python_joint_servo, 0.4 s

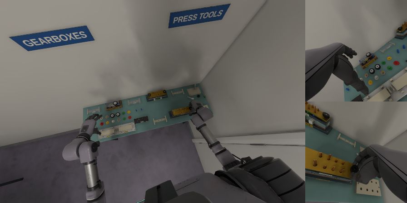R joints -22 21 100 -1 -45 36, 350 -417 86, -1 2 -100, 93 -38 -1, 20, tips 14 30 124, 22 65 124, 5 64 124, -12 41 58, -27 39 53. L joints -14 14 123 22 -59 -7, 435 276 231, 21 -9 -97, -94 24 -23, 96, tips 15 12 123, 26 -105 124, 5 -106 125, -16 -106 122, -40 -102 103. Torso joints 646. Base. Camera 212 -19 933, 34 -12 -93, -35 -94 0
right.servo_j([-0.385, 0.359, 1.740, -0.016, -0.790, 0.630])
right.gripper.move(0.020)
right.move_thumb(0.014, 0.030, 0.124)
right.move_index(0.022, 0.065, 0.124)
right.move_middle(0.005, 0.064, 0.124)
right.move_ring(-0.012, 0.041, 0.058)
right.move_little(-0.027, 0.039, 0.053)
left.servo_j([-0.246, 0.247, 2.150, 0.382, -1.021, -0.117])
left.gripper.move(0.096)
left.move_thumb(0.015, 0.012, 0.123)
left.move_index(0.026, -0.105, 0.124)
left.move_middle(0.005, -0.106, 0.125)
left.move_ring(-0.016, -0.106, 0.122)
left.move_little(-0.040, -0.102, 0.103)
torso.move(0.646)
base.move(0.000, 0.000, 0.000)

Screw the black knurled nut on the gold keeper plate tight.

right.servo_j([-0.180, 0.129, 1.579, -0.519, -1.288, 1.472])
right.gripper.move(0.005)
right.move_thumb(0.017, 0.047, 0.118)
right.move_index(0.021, 0.056, 0.122)
right.move_middle(0.005, 0.057, 0.121)
right.move_ring(-0.012, 0.042, 0.057)
right.move_little(-0.027, 0.039, 0.052)
left.servo_j([-0.245, 0.246, 2.149, 0.382, -1.022, -0.118])
